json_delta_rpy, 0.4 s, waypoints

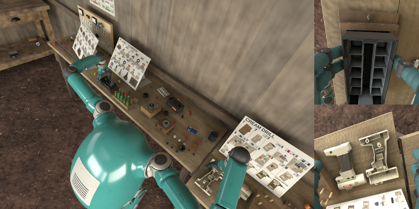R 257 -466 223, 0 0 -100, 27 96 0, 126, tips 0 -75 146, 12 74 147, -12 74 147. L 385 647 54, 9 -1 -100, 100 -1 9, 64, tips 0 43 146, 12 -38 146, -12 -38 147. Base. Camera -263 -408 1075, 55 41 -73, 68 -72 11

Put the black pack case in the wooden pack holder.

{"right": {"position": {"x": -0.2, "y": -0.3, "z": -0.1}, "thumb": {"thumb_x": 0.0, "thumb_y": 0.1, "thumb_z": 0.0}}, "left": {"position": {"x": 0.9, "y": -0.5, "z": -7.8}, "rotation": {"roll": -1.6, "pitch": 4.2, "yaw": -0.1}, "grip": 0.39, "thumb": {"thumb_x": 0.0, "thumb_y": -17.8, "thumb_z": -2.2}, "index": {"index_x": 0.0, "index_y": 12.8, "index_z": -1.8}, "middle": {"middle_x": 0.0, "middle_y": 12.3, "middle_z": -2.1}}, "base": {"forward": 0.0, "left": -0.1, "turn_left": 0.0}}
